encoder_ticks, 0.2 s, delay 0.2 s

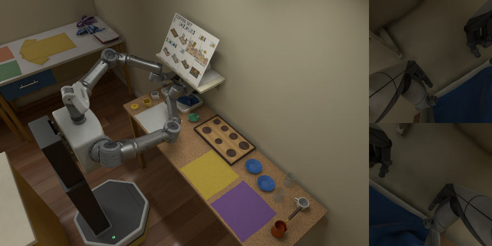R joints 73 13 -70 61 12 -59 82, 867 70 73, 42 3 -91, 91 0 42, 13, tips 15 30 134, 17 71 135, 7 47 80, -11 43 71. L joints 92 52 -105 75 -154 26 -81, 866 242 75, 48 -9 -87, -87 3 -49, 13, tips 15 -30 135, 16 -72 136, 7 -47 80, -11 -44 71. Torso joints 652. Base. Camera -70 -1057 1360, 40 54 -74, 79 -61 -1
2877,2200,1250,2742,2188,1374,2976,13,15,30,134,17,71,135,7,47,80,-11,43,71,3097,2644,850,2898,299,2344,1127,13,15,-30,135,16,-72,136,7,-47,80,-11,-44,71,652,0,0,2048

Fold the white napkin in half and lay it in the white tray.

2880,2215,1252,2779,2183,1351,2980,13,15,30,134,16,72,135,7,47,80,-11,43,71,3101,2663,861,2934,286,2364,1129,13,15,-30,135,16,-72,136,7,-47,80,-11,-44,71,652,0,0,2048
